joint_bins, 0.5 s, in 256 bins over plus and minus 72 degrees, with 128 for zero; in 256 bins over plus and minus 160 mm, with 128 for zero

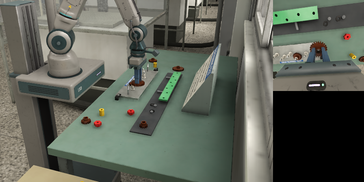R joints -23 22 -11 134 10 25 5, 405 77 106, 0 0 -100, -3 -100 0, 21. Torso joints 593. Base. Camera 783 -1083 632, -29 86 -43, 95 31 0

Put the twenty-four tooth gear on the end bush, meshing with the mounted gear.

108 132 132 134 130 118 149 0 128 128 128 128
